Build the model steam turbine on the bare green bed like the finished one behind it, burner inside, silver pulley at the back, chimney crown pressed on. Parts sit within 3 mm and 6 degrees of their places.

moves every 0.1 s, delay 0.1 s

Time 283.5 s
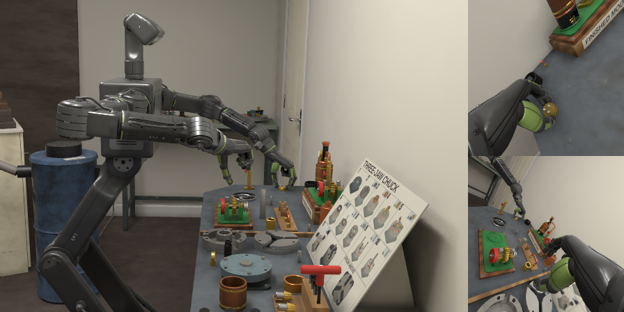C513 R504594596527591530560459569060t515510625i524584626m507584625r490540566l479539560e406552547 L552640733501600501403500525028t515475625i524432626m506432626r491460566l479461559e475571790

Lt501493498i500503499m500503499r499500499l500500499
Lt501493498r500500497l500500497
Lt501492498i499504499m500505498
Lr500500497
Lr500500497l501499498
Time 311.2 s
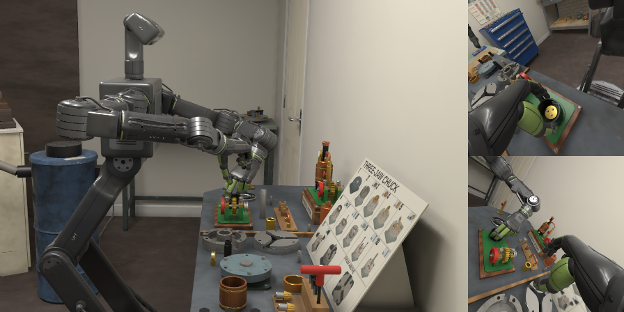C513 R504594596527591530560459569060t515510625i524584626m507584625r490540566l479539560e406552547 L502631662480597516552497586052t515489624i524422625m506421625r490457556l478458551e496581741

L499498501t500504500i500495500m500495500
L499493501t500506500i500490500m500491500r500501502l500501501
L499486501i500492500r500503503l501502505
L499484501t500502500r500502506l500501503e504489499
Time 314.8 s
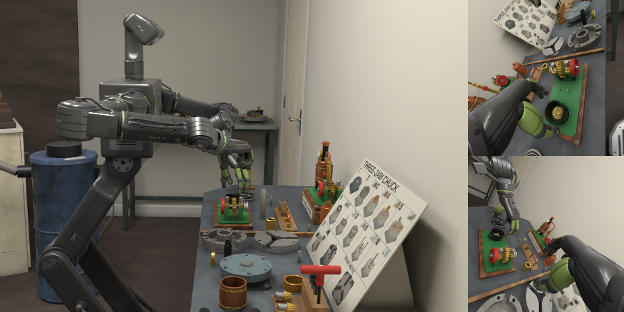C513 R504594596527591530560459569060t515510625i524584626m507584625r490540566l479539560e406552547 L502623662501600501433500574072t515496625i524409625m506410625r490460566l478461560e495576756

hold
L500506501
L500512501
L499514501
L499513502
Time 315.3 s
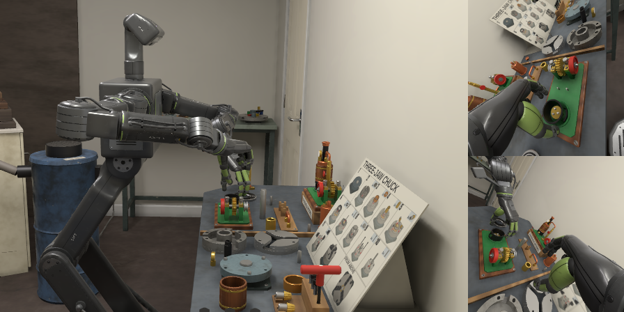C513 R504594596527591530560459569060t515510625i524584626m507584625r490540566l479539560e406552547 L502627662500600501433499574072t515496625i524409625m506410625r490460566l478461560e494577756

L499509502499500500500
L499506501
hold
hold
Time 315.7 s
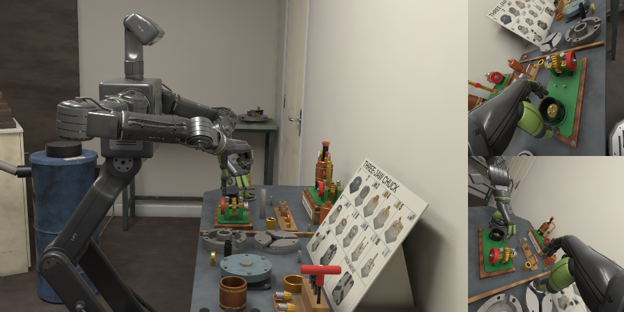C513 R504594596527591530560459569060t515510625i524584626m507584625r490540566l479539560e406552547 L502631662500600500433500574072t515496625i524409625m506410625r490460566l478461560e493580757

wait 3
Lt500496500i500505500m500505500
hold
Lt500496500i500505500m500505500
Lt500496500i500505500m500505500
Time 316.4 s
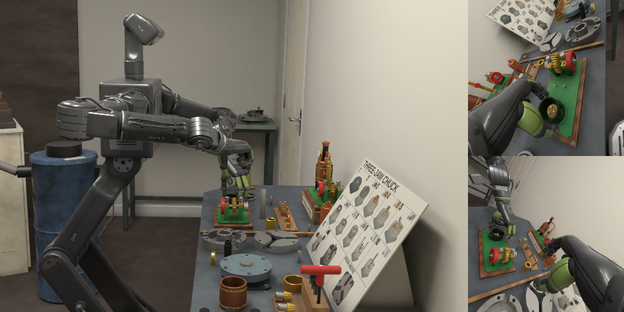C513 R504594596527591530560459569060t515510625i524584626m507584625r490540566l479539560e406552547 L502631662500600500433500574065t515493625i524414625m506414625r490460566l478461560e493580757

Lt500496500i500505500m500505500
Li500505500m500505500
Lt500496500i500505500m500505500
Lt500496500i500505500m500505500
Lt500500499i500501500m500500501
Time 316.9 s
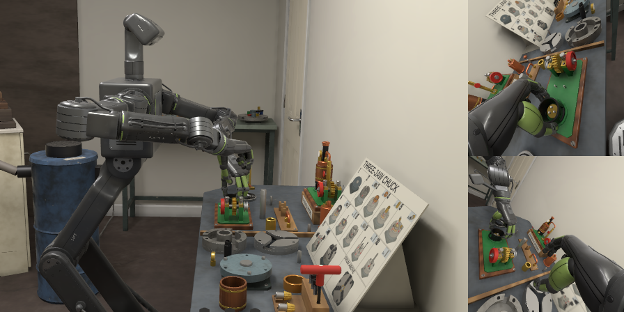C513 R504594596527591530560459569060t515510625i524584626m507584625r490540566l479539560e406552547 L502631662500600500433500574054t515489624i524420625m506420626r490460566l478461560e493580757

Lt500495500i499502500m500501500l501500499
Lt501491499i499504500m500503499r500500497l501500497
Lt501488499i499505499m500505498
Lr500500497
Lt501488499i500507499m500507499r500500497l501499497
hold
Lr500500497
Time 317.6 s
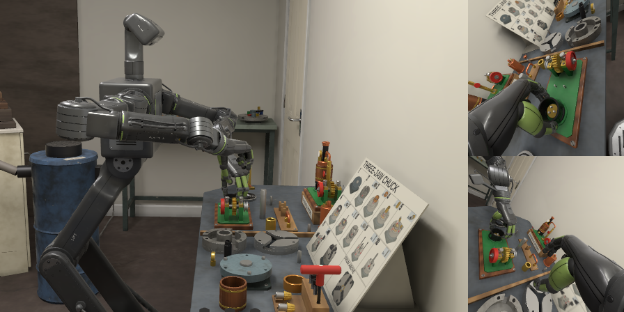C513 R504594596527591530560459569060t515510625i524584626m507584625r490540566l479539560e406552547 L502631662500600500433500574052t515487624i524420625m506421625r490460562l479461556e493580757

Lt500488499r500499497l500500498
hold
L499499501500501500500r500499497l500500498
L499498501500502500500
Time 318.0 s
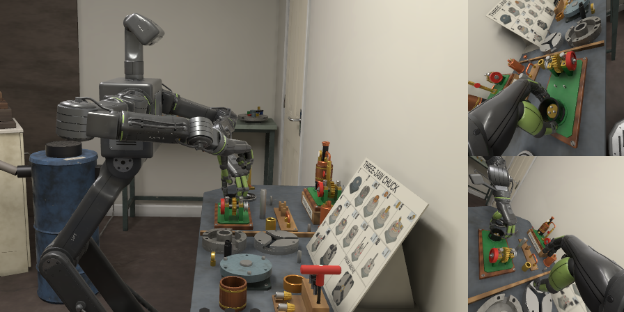C513 R504594596527591530560459569060t515510625i524584626m507584625r490540566l479539560e406552547 L502631662500600500433500574052t515488624i524421625m506421625r490459559l479460553e493580757

L500498501500502500500
L500499501500502500500r500499499l500499499
L499499501500502501500
L499498501500502501500
